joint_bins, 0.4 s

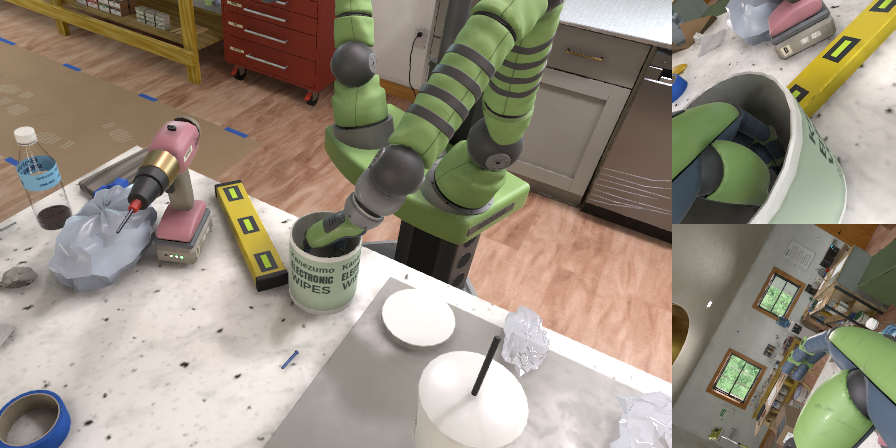R joints -23 -20 1 140 -11 -25 85, 473 -62 409, 41 91 9, 91 -41 0, 118, tips 15 -28 141, 23 110 144, 6 110 144. L joints -41 18 -53 118 33 30 -72, 547 276 35, -10 6 -99, -82 55 12, 33, tips 15 -17 147, 23 -65 144, 7 -65 144. Torso joints 402. Camera 1000 760 717, -52 -56 -65, -77 64 6

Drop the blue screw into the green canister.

128 128 128 128 128 128 128 255 128 128 128 128 128 128 128 128 128 79 109 93 103 79 163 183 71 128 128 128 128 128 128 128 128 128 128
